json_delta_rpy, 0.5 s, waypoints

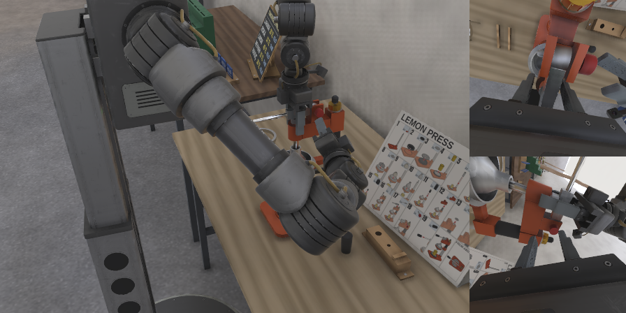R 456 -59 331, 15 98 9, -53 0 85, 41. L 404 15 312, 0 0 -100, 8 -100 0, 50. Base. Camera 24 -1080 973, 16 82 -54, 97 -23 -6

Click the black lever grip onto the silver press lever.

{"right": {"position": {"x": 8.9, "y": -75.1, "z": -124.9}, "rotation": {"roll": -25.9, "pitch": -23.5, "yaw": 5.4}, "grip": 0.51}, "left": {"position": {"x": 0.2, "y": 0.3, "z": -0.1}}, "base": {"forward": -0.1, "left": 0.0, "turn_left": 0.0}}
